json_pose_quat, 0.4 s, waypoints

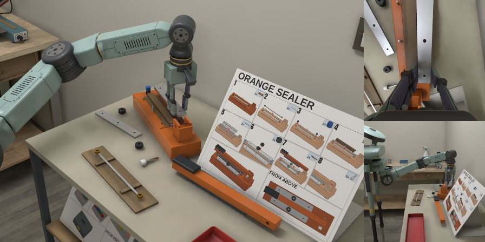R 782 -182 944, 2 4 -100, 92 -39 0, 30. Base. Camera -86 -970 1630, 63 56 -53, 68 -73 3
{"arm": {"position": [0.782, -0.182, 0.944], "rotation": [0.012, -0.834, -0.552, -0.018], "gripper": 0.030}, "base": [0.000, 0.000, 0.000]}

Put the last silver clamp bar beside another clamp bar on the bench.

{"arm": {"position": [0.776, -0.177, 0.960], "rotation": [0.012, -0.829, -0.559, -0.021], "gripper": 0.021}}
